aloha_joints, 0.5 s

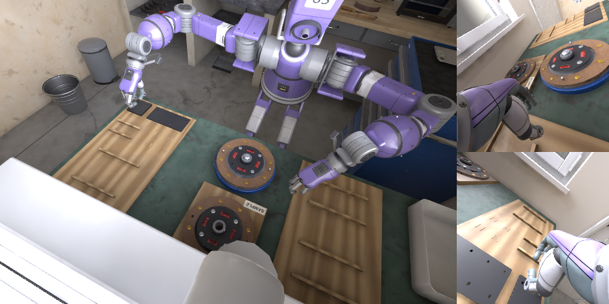R joints 113 104 -76 103 93 -54 0, 435 -520 85, 0 0 -100, 100 -1 0, 10, tips 17 29 107, 18 64 108, 6 43 74, -10 40 66. L joints 142 65 -108 113 94 -48 1, 521 188 73, 0 0 -100, -69 72 0, 43, tips 14 -18 124, 23 -75 126, 6 -76 126, -10 -40 66. Torso joints 289. Base. Camera 960 51 730, -57 -17 -80, -39 92 7
[2.474, 1.131, -1.887, 1.977, 1.648, -0.832, 0.022, 0.44, 0.014, -0.018, 0.124, 0.023, -0.075, 0.126, 0.006, -0.076, 0.126, -0.010, -0.040, 0.066, 1.974, 1.815, -1.335, 1.797, 1.630, -0.949, -0.004, 0.10, 0.017, 0.029, 0.107, 0.018, 0.064, 0.108, 0.006, 0.043, 0.074, -0.010, 0.040, 0.066, 0.289, 0.000, 0.000, 0.000]

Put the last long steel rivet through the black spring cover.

[2.472, 1.131, -1.889, 1.976, 1.646, -0.830, 0.022, 0.45, 0.014, -0.018, 0.124, 0.023, -0.076, 0.126, 0.006, -0.076, 0.126, -0.010, -0.040, 0.066, 1.962, 1.797, -1.474, 1.558, 1.802, -0.831, -0.303, 0.10, 0.017, 0.029, 0.107, 0.018, 0.064, 0.108, 0.006, 0.043, 0.073, -0.010, 0.041, 0.066, 0.290, 0.000, 0.000, 0.000]
